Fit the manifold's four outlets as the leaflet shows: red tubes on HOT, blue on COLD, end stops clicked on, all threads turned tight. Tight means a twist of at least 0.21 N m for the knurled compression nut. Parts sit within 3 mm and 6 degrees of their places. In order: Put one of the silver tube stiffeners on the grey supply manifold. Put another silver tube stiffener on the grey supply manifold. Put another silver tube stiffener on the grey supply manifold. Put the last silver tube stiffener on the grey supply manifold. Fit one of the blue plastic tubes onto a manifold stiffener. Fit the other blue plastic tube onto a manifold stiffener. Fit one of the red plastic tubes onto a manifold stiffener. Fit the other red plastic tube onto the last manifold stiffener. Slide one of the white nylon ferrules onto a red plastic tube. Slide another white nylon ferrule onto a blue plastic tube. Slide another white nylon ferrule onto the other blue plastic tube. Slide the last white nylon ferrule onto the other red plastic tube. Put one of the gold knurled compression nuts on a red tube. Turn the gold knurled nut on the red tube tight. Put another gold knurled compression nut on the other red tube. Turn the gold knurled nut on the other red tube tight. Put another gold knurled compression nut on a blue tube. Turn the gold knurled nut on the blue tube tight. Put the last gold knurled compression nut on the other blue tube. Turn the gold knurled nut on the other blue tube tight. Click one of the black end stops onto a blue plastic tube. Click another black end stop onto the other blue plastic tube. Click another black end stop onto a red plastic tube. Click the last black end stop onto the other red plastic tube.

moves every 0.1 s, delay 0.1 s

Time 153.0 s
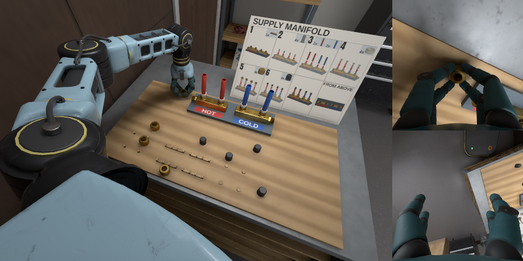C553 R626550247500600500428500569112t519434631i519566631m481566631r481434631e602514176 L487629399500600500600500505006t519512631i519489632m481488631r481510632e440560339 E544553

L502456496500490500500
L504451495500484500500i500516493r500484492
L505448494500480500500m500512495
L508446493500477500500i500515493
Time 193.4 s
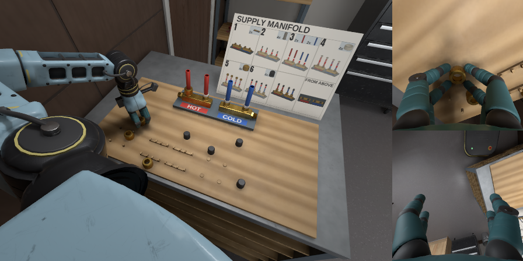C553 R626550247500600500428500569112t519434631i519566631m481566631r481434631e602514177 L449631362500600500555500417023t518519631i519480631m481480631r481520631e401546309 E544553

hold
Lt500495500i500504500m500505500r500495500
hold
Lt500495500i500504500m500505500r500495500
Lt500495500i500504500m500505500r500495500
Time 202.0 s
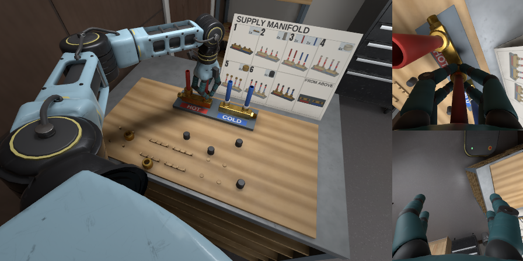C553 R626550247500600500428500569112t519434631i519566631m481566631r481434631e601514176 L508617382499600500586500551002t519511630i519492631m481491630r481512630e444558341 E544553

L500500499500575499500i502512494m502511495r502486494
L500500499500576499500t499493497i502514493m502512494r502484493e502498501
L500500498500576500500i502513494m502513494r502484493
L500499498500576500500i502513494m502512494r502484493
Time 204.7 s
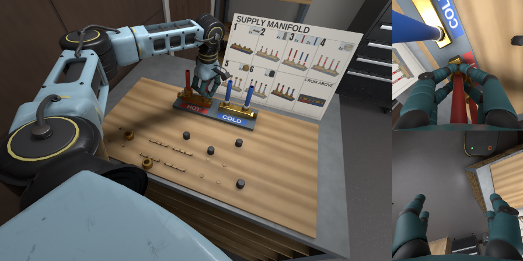C553 R626550247500600500428500569112t519434631i519566631m481566631r481434631e601514176 L509617382500600500425500434002t519510630i519492631m481490630r481512630e444557341 E544553

Lt499497499i501506497m501506497r501493497
L498499498500499500500t500501500i500499500m500499500r500501500
Lt500502500i500498500m500498500r500502500
L498500499500499501500t500504500i500496500m500496500r500504500
L498500499500485501500t500507500i500491499m500494500r500506500
L498500499500463501500t500508500i500490499m500493500r500507500
L499500500500443500500t500504500i500491499m500493500r500504500
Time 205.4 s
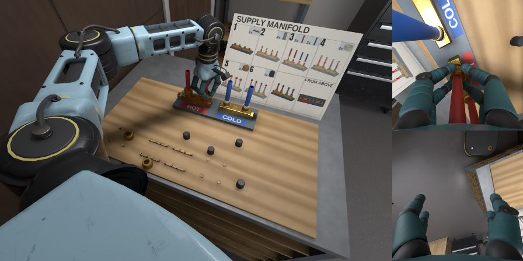C553 R626550247500600500428500569112t519434631i519566631m481566631r481434631e601514176 L509617382499600500428499431011t519515630i519488631m481486630r481515631e444557341 E544553

L500500500500432500500i500495500m500497501r500501501
L500499499500427500500i500500501m500500501
L500499499501425500500i500502501
L499499499501425500500t500499501r500499500
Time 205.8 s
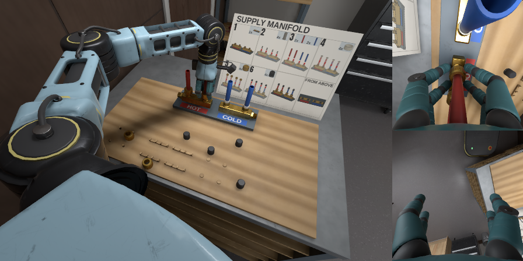C553 R626550247500600500428500569112t519434631i519566631m481566631r481434631e601514176 L509617382499600499485499401023t519519630i519479631m481481631r481519631e444557341 E544553

L499499499501425500500
L499500499500425500500
L500499499500425500500e501499500
L500499499500425500500
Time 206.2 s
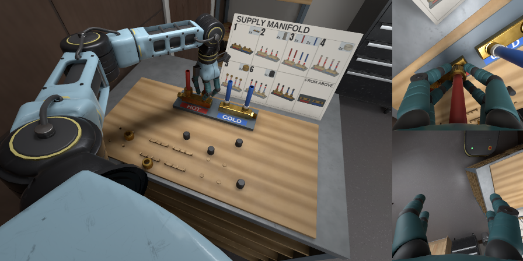C553 R626550247500600500428500569112t519434631i519566631m481566631r481434631e601514176 L508617382500600500562500422020t519518631i519482631m481482631r481518631e444558341 E544553

L500499499500425500500
L499499499500425500500
L499500499500425500500
L500499499500425500500
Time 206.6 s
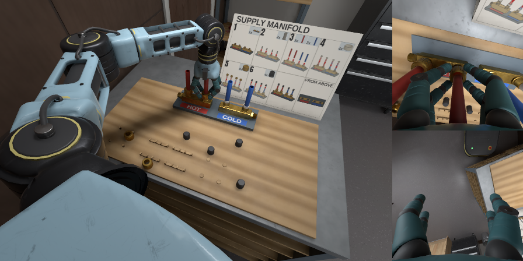C553 R626550247500600500428500569112t519434631i519566631m481566631r481434631e601514176 L509617382500600499600500492020t519518631i519482631m481482631r481518631e444558341 E544553

L500500499500425501500
L500500499500425501500
L499500499500425501500e503499501
L499499499500425500500
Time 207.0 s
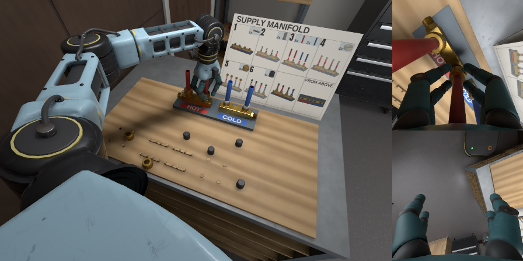C553 R626550247500600500428500569112t519434631i519566631m481566631r481434631e601514176 L509617382500600499573500568020t519518631i519482631m481482631r481518631e444559341 E544553

L499499499500424500500
L499499499500424500500
L500500499500425501500
L500500499500425501500
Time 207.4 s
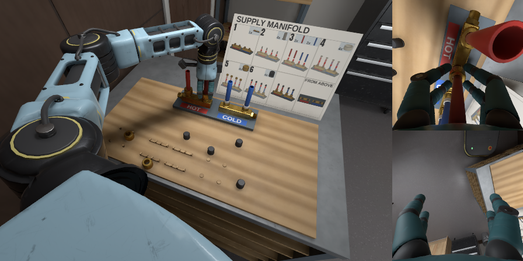C553 R626550247500600500428500569112t519434631i519566631m481566631r481434631e601514176 L508617382500600500490500599020t519518631i519482631m481482631r481518631e444558341 E544553

L500499499500425500500
L500499499500425500500
L499499499500425500500e502498501
L499499499500425500500
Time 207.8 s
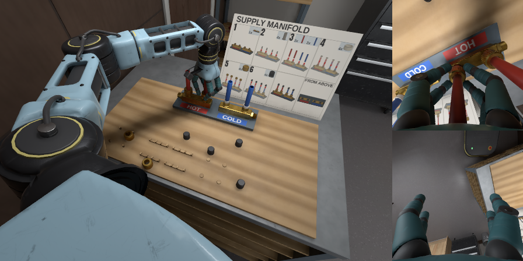C553 R626550247500600500428500569112t519434631i519566631m481566631r481434631e601514176 L509618382500600500420500560020t519518631i519482631m481482631r481518631e444559341 E544553

L499499499500425500500
L499499499500439500500
L500500499500461500500
hold
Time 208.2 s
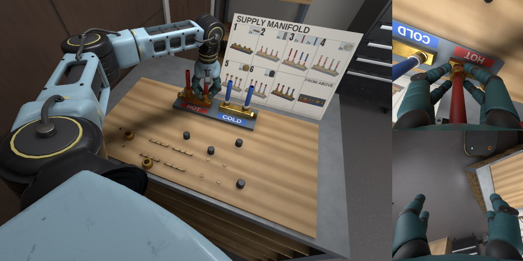C553 R626550247500600500428500569112t519434631i519566631m481566631r481434631e601514176 L509617382499600500401499489020t519518631i519482631m481482631r481518631e444558341 E544553

hold
L499499499
hold
Lt500498500i500502500m500502500r500498500
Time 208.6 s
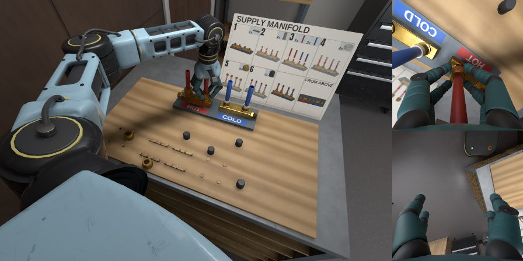C553 R626550247500600500428500569112t519434631i519566631m481566631r481434631e601514176 L509617382500600500402499479020t519518631i519482631m481482631r481518631e444559341 E544553

Lt500494500i500506500m500506500r500494500
hold
Lt500494500i500506500m500506500r500494500
Li500501500m500506500r500494500
Lt500499499m500501499r500494499
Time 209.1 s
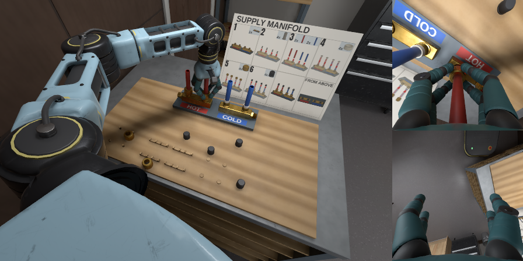C553 R626550247500600500428500569112t519434631i519566631m481566631r481434631e601514176 L509617382500600500402500479010t519512632i519486632m481487631r481513631e444559341 E544553

L500500499500501500500i500500499m500500499r500493499
L500500499500515500500r500493499
L500499499500537500500t499497499i500506498m500505498r500496498
L500499499500557500500t499493497i500511496m500511496r500491495
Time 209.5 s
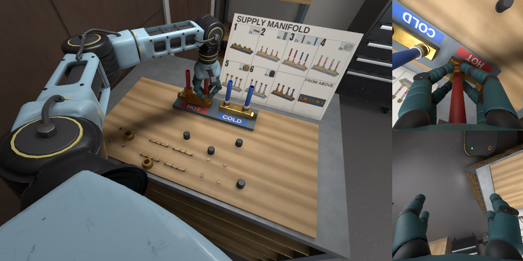C553 R626550247500600500428500569112t519434631i519566631m481566631r481434631e601514176 L509617382499600500401499487010t519512631i519485631m481487631r481510632e444559341 E544553

L500499499500569500500t500490496i500516494m500516494r500486493
L500499499500574500500t500490496i500516493r500484492
L500499499500575500500m500514494r500485493
L499499499500576500500i500514494
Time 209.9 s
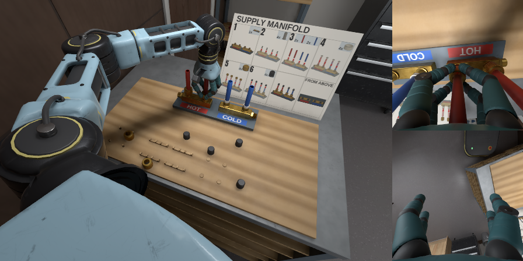C553 R626550247500600500428500569112t519434631i519566631m481566631r481434631e601514176 L509618382499600500423500564004t519509630i519489631m481491630r481509631e444559341 E544553

L499499499500576500500
L499499499500576500500
L499499499500576500500e502496501
L499499499500575499500
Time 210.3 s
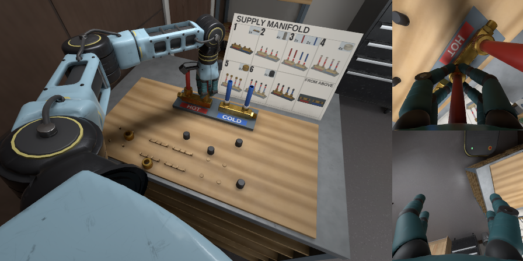C553 R626550247500600500428500569112t519434631i519566631m481566631r481434631e601514176 L509618382499600500496500600004t520509630i519489631m481491630r481509631e444559341 E544553

L499498499500575499500
L499499499500576499500
L499499499500576500500
L499499499500576500500
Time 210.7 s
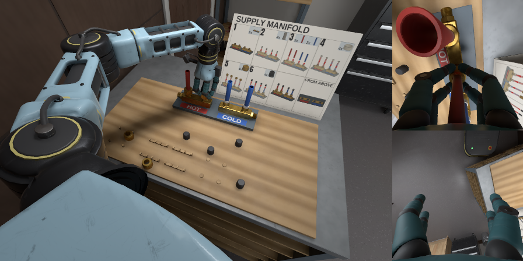C553 R626550247500600500428500569112t519434631i519566631m481566631r481434631e601514176 L509618382500600499570501571003t519509630i519489631m481491630r481509631e444558341 E544553

L499499500500576500500
L499499500500576499500
L499499500500576499500
L499499500500575499500
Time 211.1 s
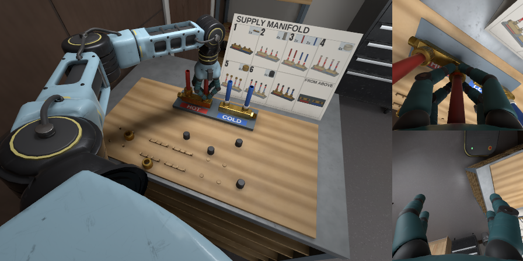C553 R626550247500600500428500569112t519434631i519566631m481566631r481434631e601514176 L509618382499600499600500496003t519509630i519489631m481491630r481509631e444558341 E544553

L499499500500575499500
L499499500500575499500
L499499500500576499500e501495501
L499499500500576500500
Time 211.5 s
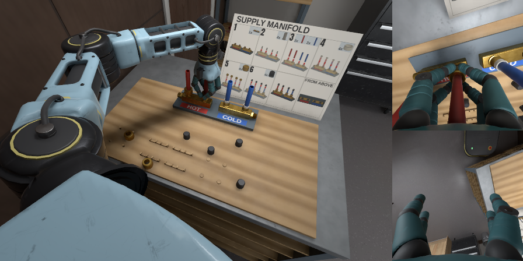C553 R626550247500600500428500569112t519434631i519566631m481566631r481434631e601514176 L509618382500600499573500431003t520509630i519489631m481491630r481509631e444558341 E544553

L500499500500576500500
L500499500500576500500
L500499500500576499500
L500499500500575499500
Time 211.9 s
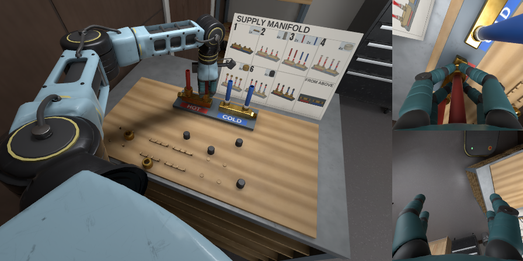C553 R626550247500600500428500569112t519434631i519566631m481566631r481434631e601514176 L509618382499600500488499401003t520509630i519489631m481491630r481509631e444557341 E544553

L500499500500573500500
L500499499500558500500
L500499499500537500500
hold
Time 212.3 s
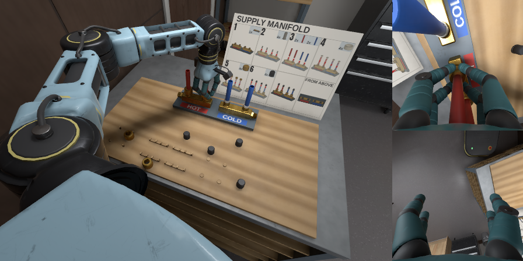C553 R626550247500600500428500569112t519434631i519566631m481566631r481434631e601514176 L509618382499600500432499427003t520509630i519489631m481492630r481509631e444557341 E544553

hold
hold
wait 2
Lt499494497i500511495m500510495r500488494
Lt499501499i500504498m500502498r500497497
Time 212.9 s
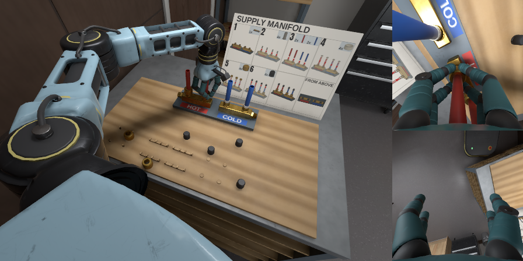C553 R626550247500600500428500569112t519434631i519566631m481566631r481434631e601514176 L509618382499600500425499434003t520509630i519489631m481491630r481509631e444557341 E544553

L500498499500499500500t499507501i500495500m500493501r500506500
L500498499500495500500t499508501i500493500m500491501r500508500
L499498499500477500500t499508501i500493500m500490501r500509500
L499499499500455500500t499506500r500507500
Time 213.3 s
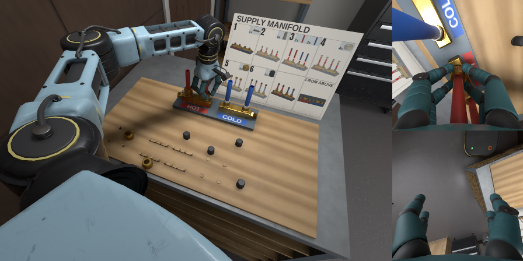C553 R626550247500600500428500569112t519434631i519566631m481566631r481434631e601514176 L509617382500600499427499432015t519516631i519484631m481485631r481515631e444557341 E544553

L499500499500437500500t500502500m500498500r500503500
L499500499500429500500t500499500r500500501
L500500499500426500500i500500501r500499500
L499499499500425500500m500501500e502498501
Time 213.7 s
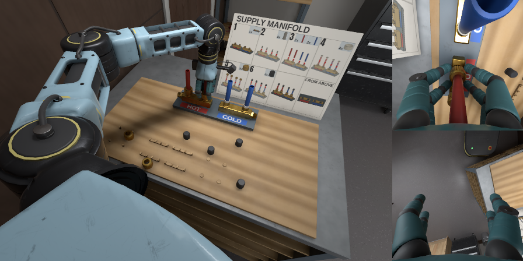C553 R626550247500600500428500569112t519434631i519566631m481566631r481434631e601514176 L509617382500600499483499401021t518519631i519481631m481481631r481519631e444557341 E544553

L499499499500425501500
L499499499501425501500i500501500
L500499499501425500500
L500499499501425500500
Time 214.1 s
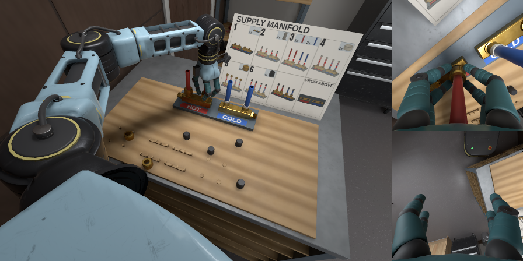C553 R626550247500600500428500569112t519434631i519566631m481566631r481434631e601514176 L509618382499600500568500427020t518518631i519482631m481482631r481518631e444557341 E544553

L499499499500425500500
L499500499500425500500
L499500499500425500500
L500499499500425500500
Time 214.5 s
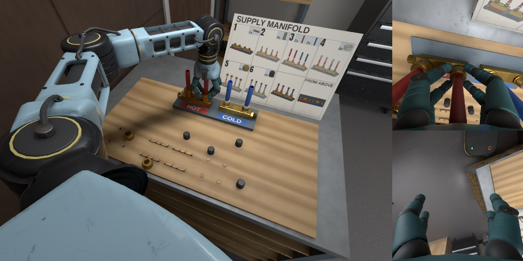C553 R626550247500600500428500569112t519434631i519566631m481566631r481434631e601514176 L509618382500600500600500500020t518518631i519482631m481482631r481518631e444558341 E544553

L500499499500425500500
L500499499500424500500e503500501
L499500499500424501500
L499499499500425501500
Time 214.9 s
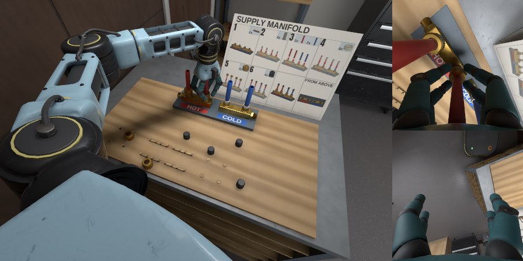C553 R626550247500600500428500569112t519434631i519566631m481566631r481434631e601514176 L509618382500600500568500574020t518518631i519482631m481482631r481518631e444558341 E544553

L499500499500425501500
L500499499500425500500
L500499499500425500500
L500499499500425500500e501500500
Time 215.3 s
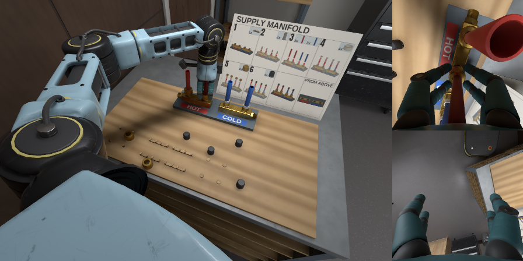C553 R626550247500600500428500569112t519434631i519566631m481566631r481434631e601514176 L509618382500600500492500600020t518518631i519482631m481482631r481518631e444559341 E544553

L499499499500425500500
L499499499500425500500
L499499499500424500500
L499500499500424500500
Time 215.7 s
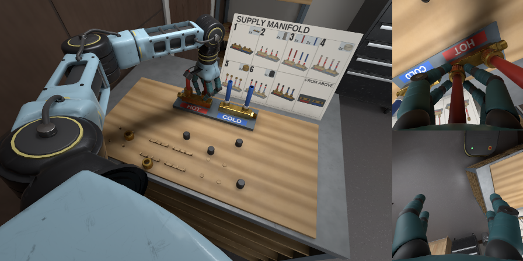C553 R626550247500600500428500569112t519434631i519566631m481566631r481434631e601514176 L509618382500600500429500570020t518518631i519482631m481482631r481518631e444559341 E544553

L499500499500425500500
L500500499500429500500e503499501
L500499499500448500500
L500499499500470500500
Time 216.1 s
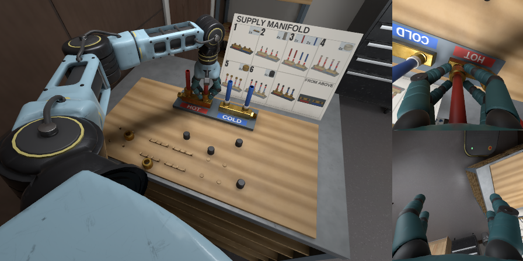C553 R626550247500600500428500569112t519434631i519566631m481566631r481434631e601514176 L509618382500600500400500497020t518518631i519482631m481482631r481518631e444559341 E544553

hold
L499499499500496500500
hold
hold
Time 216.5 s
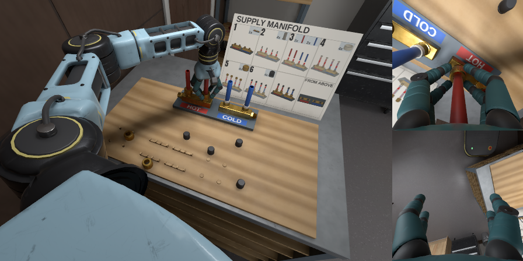C553 R626550247500600500428500569112t519434631i519566631m481566631r481434631e601514176 L509618382499600500402499480020t518518631i519482631m481482631r481518631e444559341 E544553

Lt500495500i500506500m500505500r500495500
hold
Lt500495500m500505500
Lt500501500i500501500m500505500r500495500
L499499499500501500500t500501500m500505500r500495500
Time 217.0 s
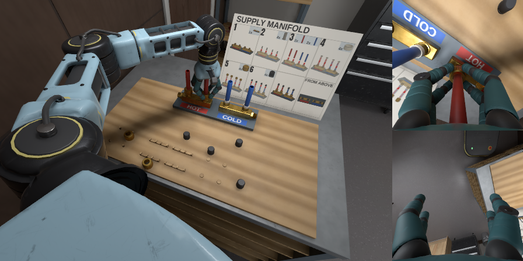C553 R626550247500600500428500569112t519434631i519566631m481566631r481434631e601514176 L509618382499600500402499480012t518514631i519486632m481486631r481514631e444559341 E544553

L499500499500505500500m500505500
L499500499500524500500m500506500r500501500
L499500499500545500500m500507500r500501500
L499500499500563500500t500498499i500504498m500504498r500496498
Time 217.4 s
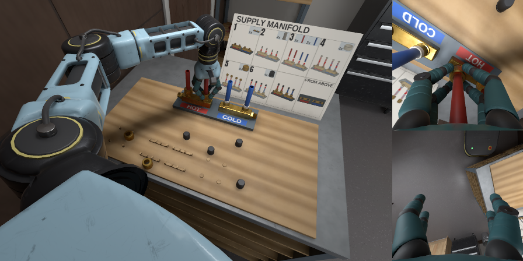C553 R626550247500600500428500569112t519434631i519566631m481566631r481434631e601514176 L509618382499600500401499486013t518515631i519486632m481490632r481512631e444559341 E544553

L499500498500571500500t500494498i500511496m500507496r500490496
L499499498500575500500t500490496i500517493m500510494r500485494
L499499498500576500500t500490496i500518493m500512494
L499499498500576500500r500490496
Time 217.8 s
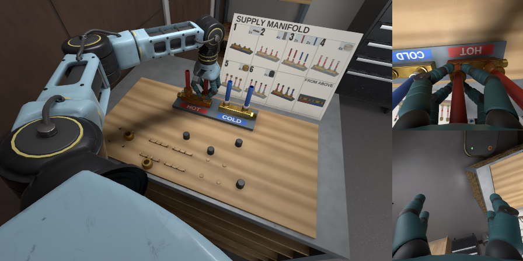C553 R626550247500600500428500569112t519434631i519566631m481566631r481434631e601514176 L509618382500600500422500563010t519513630i519487631m481494630r481507630e444559341 E544553

L498499498500576500500i500516493
L498499499500576500500
L498499499500576500500
L498499499500576500500e500496500
